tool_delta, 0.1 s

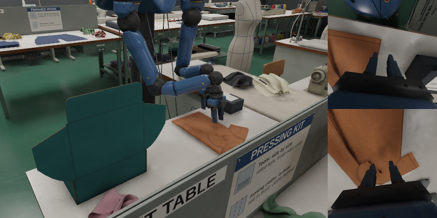R 306 652 1154, 16 98 -12, 79 -5 61, 38. L 273 673 1345, 7 99 -9, 80 0 60, 29. Base. Camera 724, 1 46 89, 100 -3 0

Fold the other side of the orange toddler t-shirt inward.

R481541519502502500495 L507489507500504500500 B500500500
